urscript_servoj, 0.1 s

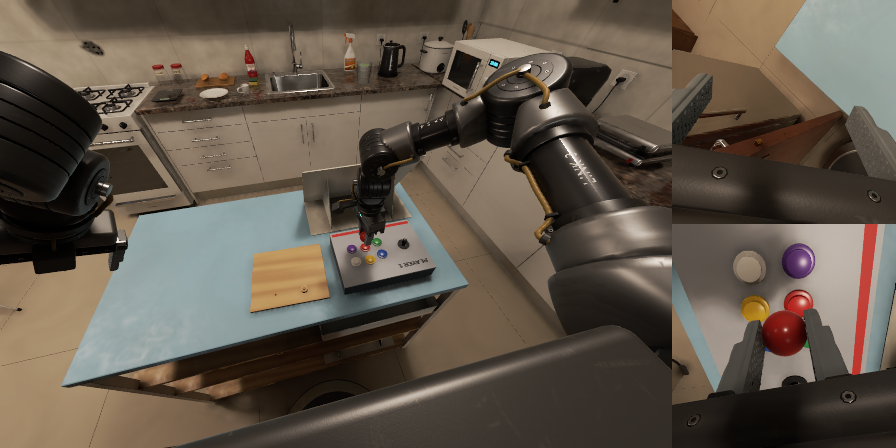R joints 104 22 -124 102 -60 6 -109, 519 -194 141, 1 -1 -100, 99 12 0, 33. L joints 147 15 -138 139 -75 25 -153, 382 354 381, 5 62 -78, 41 -73 -55, 110. Torso joints 845. Base. Camera 127 -17 679, 64 -14 -75, -22 -98 0
servoj([1.8137, 0.3788, -2.1677, 1.7838, -1.0404, 0.1121, -1.8937]) # right
rq_move(179) # right
servoj([2.5681, 0.2630, -2.4037, 2.4253, -1.3157, 0.4341, -2.6775]) # left
rq_move(0) # left
set_torso([0.845])
set_base([0.000, 0.000, 0.0000])

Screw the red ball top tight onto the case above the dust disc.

servoj([1.8357, 0.5044, -2.2153, 1.7998, -1.0257, 0.1061, -2.1678]) # right
rq_move(255) # right
servoj([2.5666, 0.2619, -2.4033, 2.4260, -1.3152, 0.4332, -2.6746]) # left
